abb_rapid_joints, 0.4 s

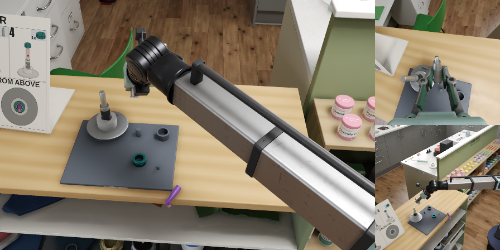R joints 42 95 173 173 -17 -59 -141, 712 -667 137, 28 -58 -77, -95 -28 -14, 19. Torso joints 608. Camera 537 109 762, 4 -72 -70, -100 -7 2
MoveAbsJ [41.8,95.2,173.4,173.4,-16.8,-58.7,-141.2], vmax, fine, tool0;
g_MoveTo 19.3;
Set_torso [608.0];

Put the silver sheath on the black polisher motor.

MoveAbsJ [33.9,91.5,159.2,159.2,-56.8,-38.1,-116.8], vmax, fine, tool0;
g_MoveTo 11.7;
